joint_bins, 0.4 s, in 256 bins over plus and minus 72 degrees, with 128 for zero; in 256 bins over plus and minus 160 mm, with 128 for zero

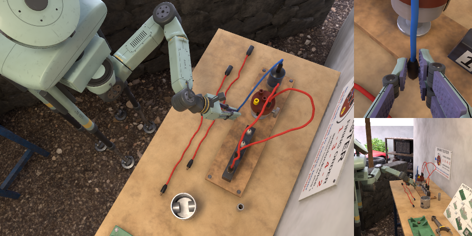R joints -77 103 83 133 125 87 -102, 723 150 52, 63 41 -66, 62 -78 11, 16. Torso joints 586. Camera 860 -307 1145, -28 28 -92, 87 48 -11

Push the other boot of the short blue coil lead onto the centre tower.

108 127 108 128 120 107 162 16 128
